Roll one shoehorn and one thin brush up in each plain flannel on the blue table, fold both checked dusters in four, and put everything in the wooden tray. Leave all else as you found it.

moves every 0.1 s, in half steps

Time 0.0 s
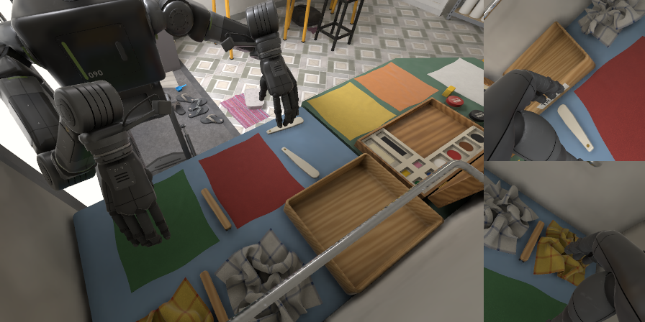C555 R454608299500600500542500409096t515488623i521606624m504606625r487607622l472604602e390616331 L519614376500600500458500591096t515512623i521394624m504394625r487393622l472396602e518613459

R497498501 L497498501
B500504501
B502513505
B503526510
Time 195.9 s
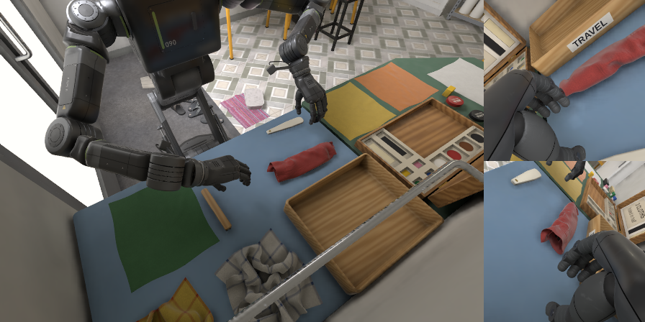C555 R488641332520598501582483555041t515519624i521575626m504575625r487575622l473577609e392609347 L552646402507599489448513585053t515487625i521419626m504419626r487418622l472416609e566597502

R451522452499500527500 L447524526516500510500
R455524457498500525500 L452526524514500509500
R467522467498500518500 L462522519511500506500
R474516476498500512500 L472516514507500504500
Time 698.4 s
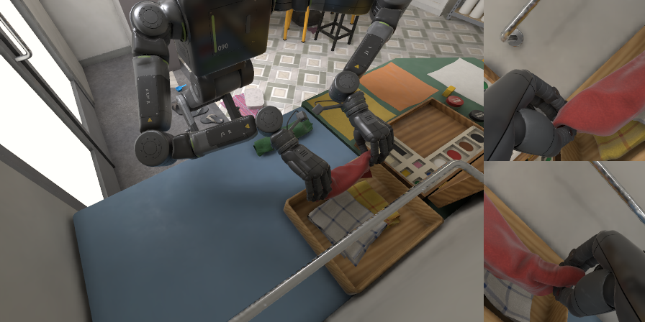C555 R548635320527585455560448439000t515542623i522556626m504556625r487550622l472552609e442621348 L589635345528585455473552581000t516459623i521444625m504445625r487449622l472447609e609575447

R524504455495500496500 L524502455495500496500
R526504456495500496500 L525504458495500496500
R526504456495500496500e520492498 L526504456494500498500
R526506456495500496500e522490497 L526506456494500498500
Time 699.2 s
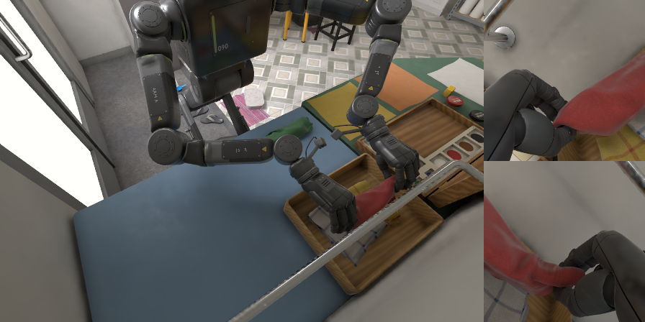C555 R559639301531581449558442443000t515542623i522556626m504556625r487550622l472552609e451619348 L600639326531581450475558577000t516459623i521444625m504445625r487449622l472447609e604580436

R526508454 L524506453496500499500e479514468
R527510452 L526508454e478518467
R527510452498500499500 L529510453e474520464
R526514456496500499500 L526514456496500499500e472524465
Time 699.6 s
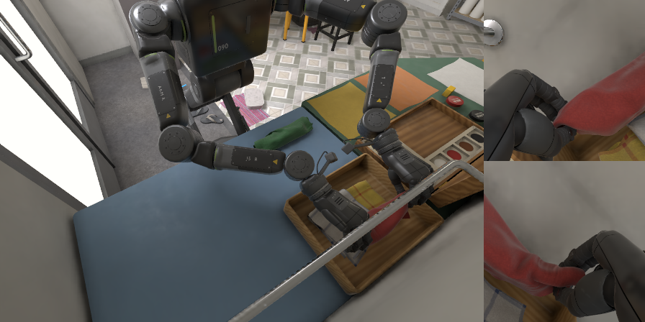C555 R566641291531580448557441443000t515542623i522556626m504556625r487550622l472552609e459617348 L607641316532580449475559577000t516459623i521444625m504445625r487449622l472447609e600583429

R522514459 L522516461e471526467
R517518470 L516518472e476526473
R510522482500500500500 L511520480500500500500e480526478
R505522491502500501500 L505522491502500501500
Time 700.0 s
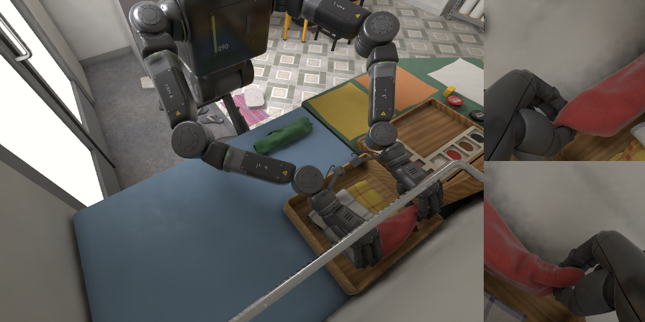C555 R570646284532579448557440444000t515542623i522556626m504556625r487550622l472552609e466615350 L611646309532579448475560576000t516459623i521444625m504445625r487449622l472447609e595588424

R502518494 L501518496
R499510497502500501500 L498512499
hold
hold
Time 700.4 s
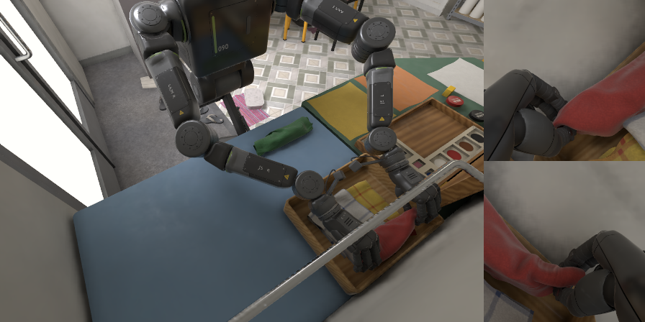C555 R570649283531580449557441443000t515542623i522556626m504556625r487550622l472552609e468616351 L611649308531580448475560576000t516459623i521444625m504445625r487449622l472447609e594591423

hold
hold
R497502503 L499500502502500501500
R497506503502500501500 L497504501504500501500
R499510504506500502500 L497508503506500502500
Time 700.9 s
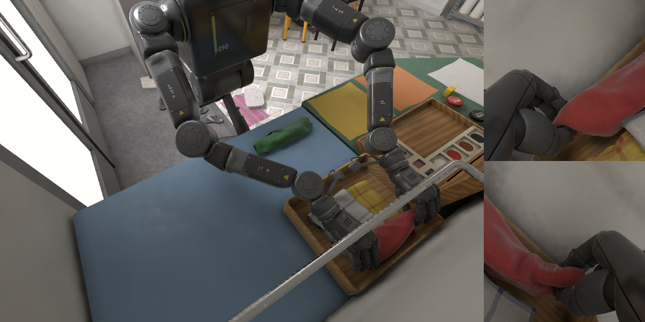C555 R570650283531581450558442442000t515542623i522556626m504556625r487550622l472552609e468616351 L611650308531581450475558578000t516459623i521444625m504445625r487449622l472447609e594591422

R498510506505500504500 L496512505506500502500
R496510505505500504500 L496512505505500504500
R496510505506500502500 L497510503505500504500
R497508503504500501500 L497506503
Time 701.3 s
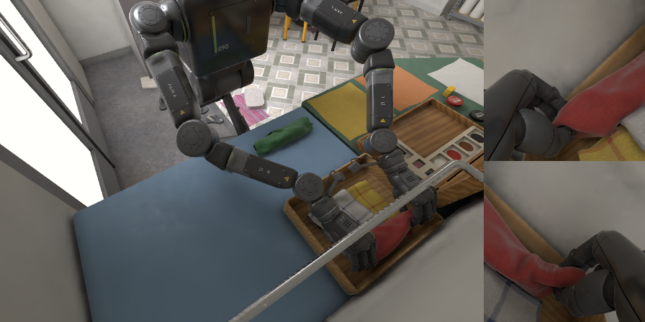C555 R570653284529583453559446440000t515542623i522556626m504556625r487550622l472552609e469615351 L611653309529583453473554580000t516459623i521444625m504445625r487449622l472447609e593591422

R499506504 L497504503502500501500
R497502501502500501500 L497502503502500501500
R497498501 L497498501
hold
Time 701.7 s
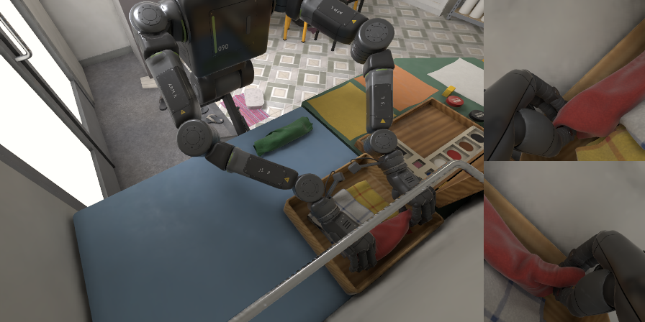C555 R570654284529584454559446440000t515542623i522556626m504556625r487550622l472552609e469615352 L611654309528584454473553580000t516459623i521444625m504445625r487449622l472447609e593591421

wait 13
Rt501504498i499496498m500499499r500503500l500502500 Lt500496498i500503499m500501499r500498500l500498500
Rt500493501i499505500m500507500r500512501l499508501 Lt500506500i500494500m500493500r500491501l499491501
Rt500482502i499514500m500513500r500516500l499518501 Lt500517502i500486501m500484500r500480500l499481501
Rt500479502i500517500m500513500r500519500l500520500 Lt500520502i500484501m500484500l501480500
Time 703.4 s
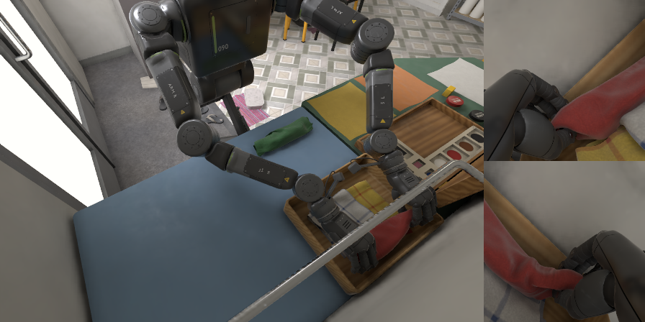C555 R570654284529584454559447440010t515536624i521561625m504561625r487560622l472560610e469615352 L610654309528584454473553580011t515465623i521439625m504439625r487441622l471439610e593591421

Rm500512500r500512499 Lm500488500r500490499
Ri500506500r500508500l501508499 Lr500493500l501493499
Rr500504500
Ll500499500
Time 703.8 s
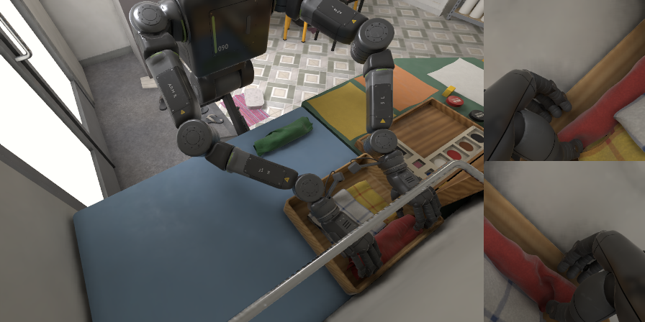C555 R570654284529584454559447440038t515521625i521573625m504573625r487573622l472575609e469615352 L610654309528584454473553580038t515480625i521427626m504427625r487427622l472424609e593591421

hold
hold
R497496503
L497496503
R497496503 L497494503
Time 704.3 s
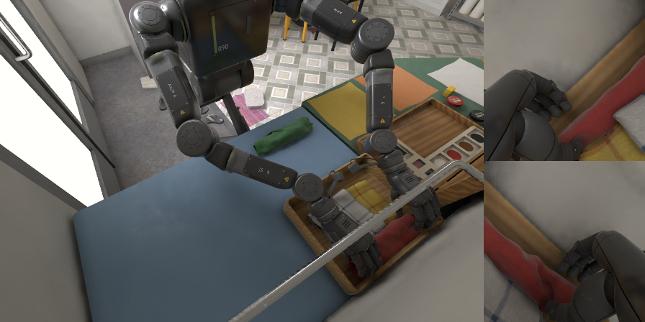C555 R570654284529584454559447440038t515520625i521574626m504573625r487574622l473576609e469616352 L610654309528584454473553580038t515480625i521427626m504427625r487426622l472424609e593591421

hold
R497494503 L499494504
hold
hold
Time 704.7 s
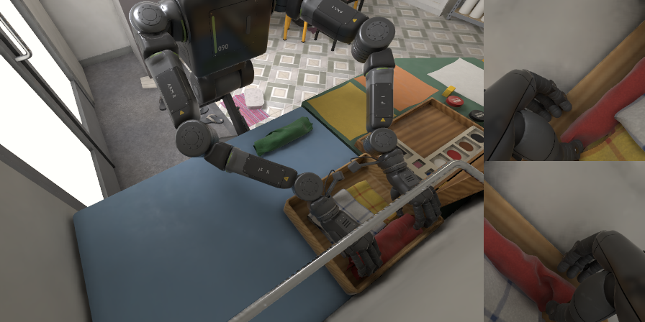C555 R569653285529584454559447440038t515520625i521574626m504573625r487574622l473576609e468616351 L610653309528584454473553580038t515480625i521427626m504427625r487426622l472424609e593590422

R499496504 L497496501
R499494504 L497494503
hold
hold
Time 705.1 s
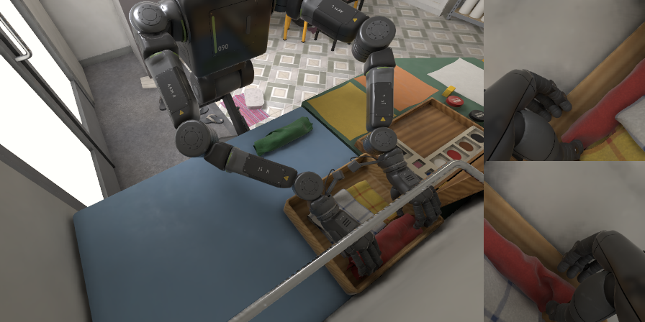C555 R570653285529584454559447440038t515520625i521573626m504573625r487574622l473576609e468616351 L610653310529584454473554580038t515480625i521427626m504427625r487426622l472424609e594590422

hold
R492494497 L504494506
R485490495 L509490510
R479484493 L514484513
R477480494 L514482515
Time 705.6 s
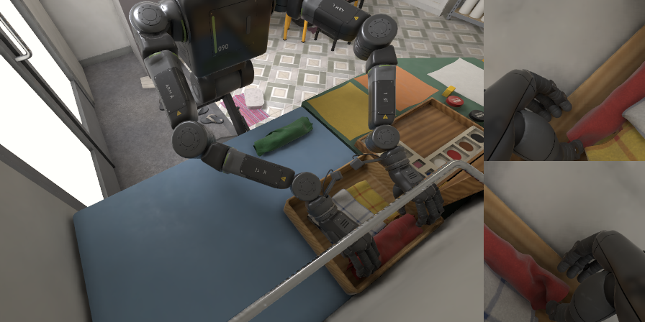C555 R568652284529584454559446440038t515520625i521573626m504573625r487574622l473576609e466615350 L612652311529584454473553580038t515480625i521427626m504427625r487426622l472424609e595589424

R477478494 L516478516
R480476497 L512474515
R484474499e484484486 L508474513e510476508
R485476499 L506476513
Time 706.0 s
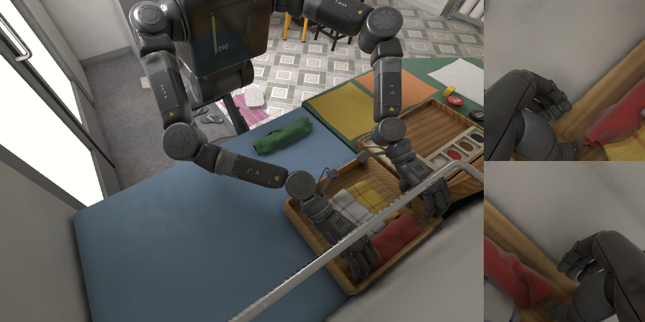C555 R564648283529584454559446440038t515520625i521573626m504573625r487574622l473576609e461614347 L615647314528584453473554580038t515480625i521427626m504427625r487426622l472424609e598585427

R487480500 L503478510
R491484501 L501484509
R496488501
hold
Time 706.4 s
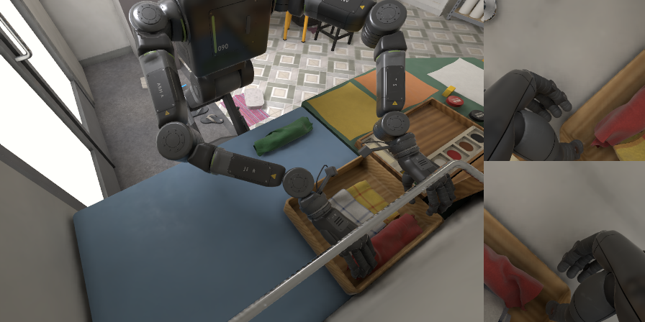C555 R562644282529584454559446440038t515520625i521573626m504573625r487574622l473576609e459612346 L616644315529584453473554580038t515480625i521427626m504427625r487426622l472424609e600582428

hold
hold
R490482516 L491482514
R481468531 L481468530
R470458545 L472456545
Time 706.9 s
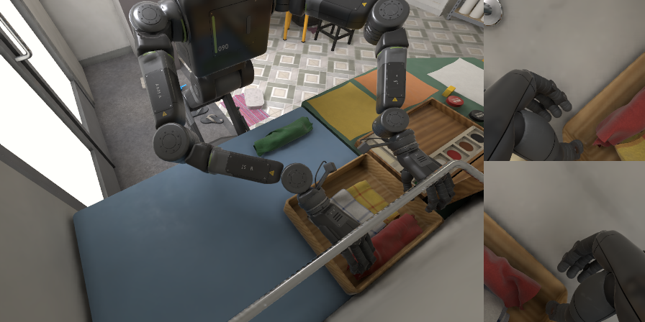C555 R560641285529584454559446440038t515520625i521573626m504573625r487574622l473576609e455612345 L614641318529584453473554580038t515480625i521427626m504427625r487426622l472424609e602580431

R466458556 L466458556e526460543
R464466562502500501500 L462466561502500501500e522464539
R465478564503500503500 L460478562504500501500e520470541
R467486567505500504500 L458486562507500504500e517476537
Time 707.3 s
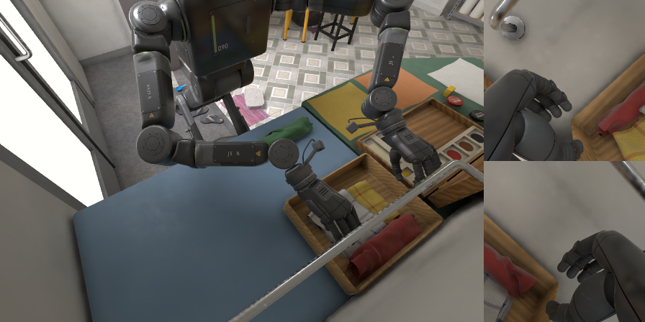C555 R553634297528584454559447439038t515520625i521573626m504573625r487574622l473576609e446614344 L606635330528584454473553581038t515480625i521427626m504427625r487426622l472424609e607572440

R468488569509500505500 L456486561509500505500e514474534
R468490574511500506500 L453486562511500506500e510470531
R470488576512500508500 L451488563513500506500e509472529
R473492573514500509500 L450492559514500509500e507476523
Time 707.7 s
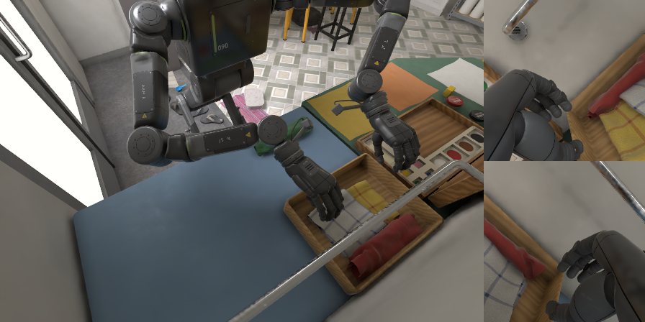C555 R547633310526587459561452437038t515520625i521573626m504573625r487574622l473576609e441614344 L598633341525588459471547583038t515480625i521427626m504427625r487426622l472424609e609567447

R475494566514500509500 L454496554514500509500e504478518
R482494551513500506500 L464494543511500506500e502480513
R486498540509500505500 L473496531509500505500e501486509
R492498523505500504500 L484498516e499492502
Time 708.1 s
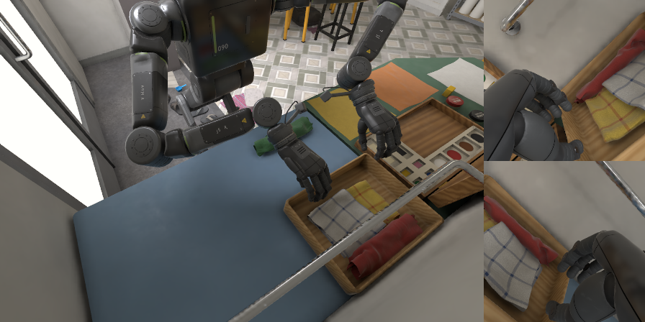C555 R542632324520592467563462433038t515520625i521573626m504573625r487574622l473576609e440615344 L589632352520592467469538587038t515480625i521427626m504427625r487426622l472424609e610563451

L494498506
hold
hold
hold
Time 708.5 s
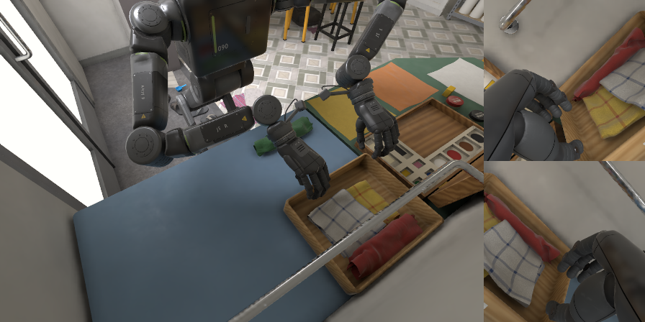C555 R542632325519593468564463432038t515520625i521573626m504573625r487574622l473576609e440614344 L588632353520593468469537587038t515480625i521427626m504427625r487426622l472424609e610563451

B496501500
B483504499
B468507499
B460509499
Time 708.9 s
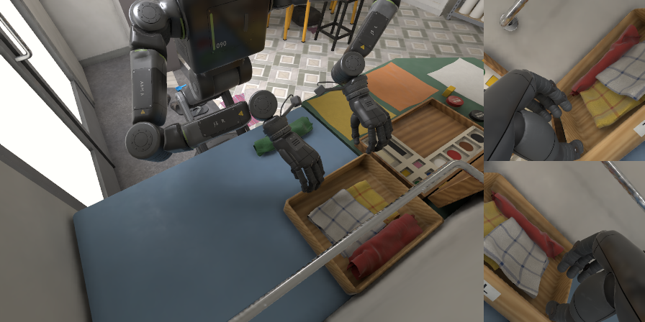C555 R539632333519593468564464432038t515520625i521573626m504573625r487574622l473576609e437614350 L585632361519593468469537588038t515480625i521427626m504427625r487426622l472424609e607563457

B462509499
B473506499
hold
hold
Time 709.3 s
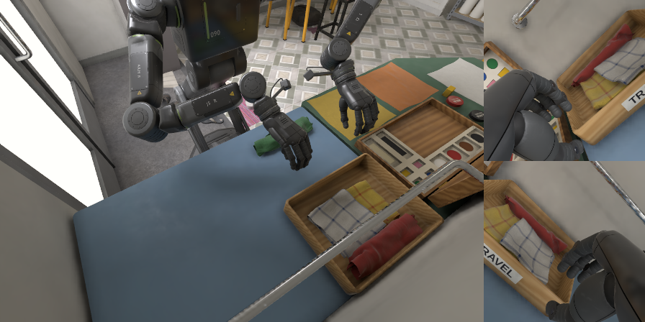C555 R535631344519592467563463432038t515520625i521573626m504573625r487574622l473576609e433614362 L581631372520592467469538587038t515480625i521427626m504427625r487426622l472424609e603563469

hold
hold
hold
hold
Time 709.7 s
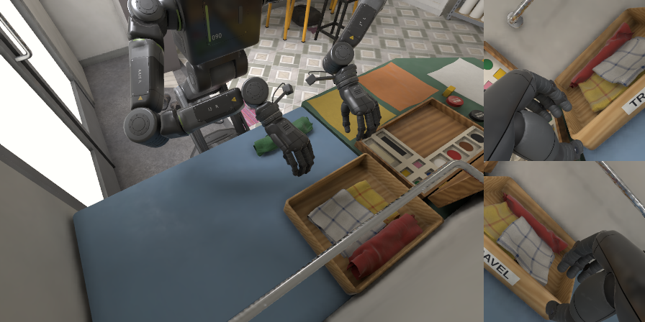C555 R535632342519593468563463432038t515520625i521573626m504573625r487574622l473576609e434614361 L582632370519593468469537588038t515480625i521427626m504427625r487426622l472424609e604563468

hold
hold
hold
L498498499
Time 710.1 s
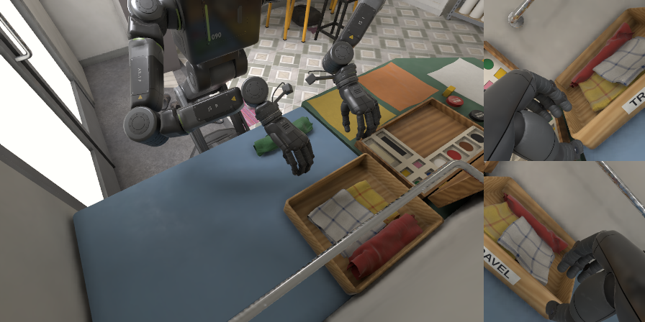C555 R535632342519593468563463432038t515520625i521573626m504573625r487574622l473576609e434614361 L582632370519593468469537588038t515480625i521427626m504427625r487426622l472424609e603563468

hold
R492496510502500501500t500494500i500506500m500506500r500506500l500506500 L492496510502500501500t500505500i500494500m500494500r500494500l500494500
R486498523505500504500t500489500i500511500m500511500r500511500l500511500 L483498519506500502500t500511500i500488500m500489500r500489500l500490500
R478500535509500505500t500485500i500515500m500515500r500514500l500514499 L473500531507500504500t500516500i500484500m500484500r500485500l500486499
